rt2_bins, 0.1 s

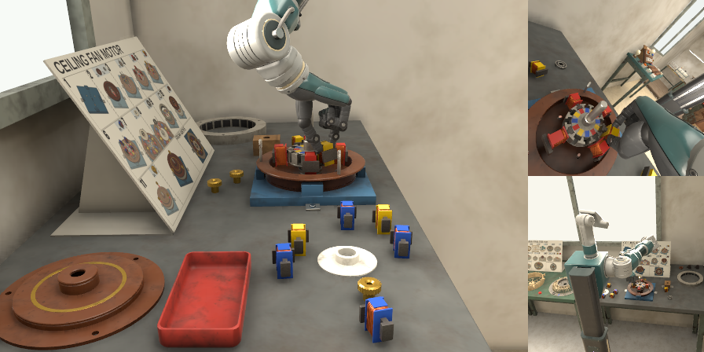R 434 -130 92, -10 -7 -99, -87 -48 12, 4, tips 15 33 124, 16 59 125, 7 45 63, -10 42 56, -22 42 51. Base. Camera 488 688 332, 6 -94 -34, -100 -5 -4

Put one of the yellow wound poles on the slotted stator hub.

0 127 128 128 131 124 127 255 128 128 128 128 128 128 128 128 128 128 129 127 128 128 128 128 128 128
